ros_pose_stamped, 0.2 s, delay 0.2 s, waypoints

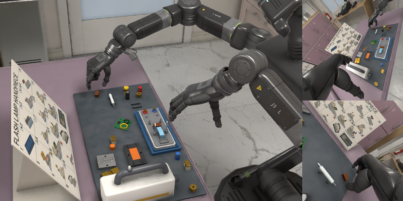R 674 -408 59, 14 -5 -99, 96 27 12, 32, tips 15 14 124, 15 80 126, 6 44 74, -10 40 65, -21 39 58. L 522 146 291, 0 0 -100, -77 64 0, 96, tips 15 12 123, 21 -106 124, 4 -106 125, -13 -107 122, -28 -104 102. Camera 922 867 950, -28 -75 -60, -94 33 3
right_pose: {position: {x: 0.6739, y: -0.4077, z: 0.0593}, orientation: {x: 0.606, y: 0.792, z: 0.023, w: 0.073}}
right_gripper: {position: 0.0324}
right_thumb: {thumb_x: 0.0147, thumb_y: 0.0143, thumb_z: 0.1245}
right_index: {index_x: 0.0147, index_y: 0.0796, index_z: 0.1256}
right_middle: {middle_x: 0.0061, middle_y: 0.0438, middle_z: 0.0738}
right_ring: {ring_x: -0.0100, ring_y: 0.0404, ring_z: 0.0650}
right_little: {little_x: -0.0214, little_y: 0.0395, little_z: 0.0577}
left_pose: {position: {x: 0.5222, y: 0.1463, z: 0.2910}, orientation: {x: 0.422, y: -0.906, z: 0.000, w: 0.000}}
left_gripper: {position: 0.0960}
left_thumb: {thumb_x: 0.0151, thumb_y: 0.0120, thumb_z: 0.1231}
left_index: {index_x: 0.0211, index_y: -0.1057, index_z: 0.1242}
left_middle: {middle_x: 0.0040, middle_y: -0.1062, middle_z: 0.1253}
left_ring: {ring_x: -0.0125, ring_y: -0.1069, ring_z: 0.1215}
left_little: {little_x: -0.0281, little_y: -0.1044, little_z: 0.1022}

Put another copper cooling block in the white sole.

right_pose: {position: {x: 0.6732, y: -0.4093, z: 0.0564}, orientation: {x: 0.343, y: 0.929, z: -0.006, w: 0.140}}
right_gripper: {position: 0.0325}
right_thumb: {thumb_x: 0.0147, thumb_y: 0.0144, thumb_z: 0.1245}
right_index: {index_x: 0.0149, index_y: 0.0798, index_z: 0.1256}
right_middle: {middle_x: 0.0061, middle_y: 0.0438, middle_z: 0.0736}
right_ring: {ring_x: -0.0100, ring_y: 0.0403, ring_z: 0.0659}
right_little: {little_x: -0.0216, little_y: 0.0395, little_z: 0.0592}
left_pose: {position: {x: 0.5221, y: 0.1458, z: 0.2909}, orientation: {x: 0.425, y: -0.905, z: -0.001, w: 0.001}}
